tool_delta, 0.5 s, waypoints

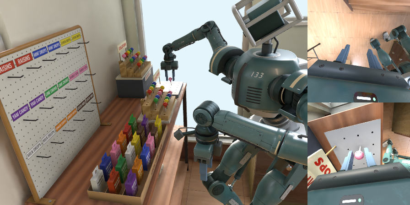R 61 613 1600, 1 100 0, 97 -1 -23, 33. L 121 562 625, 0 100 0, 42 0 91, 53. Base. Camera 686, -4 44 90, 100 9 0

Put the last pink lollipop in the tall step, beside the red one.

R500500495499500500487 L500500500500501500500 B500500500
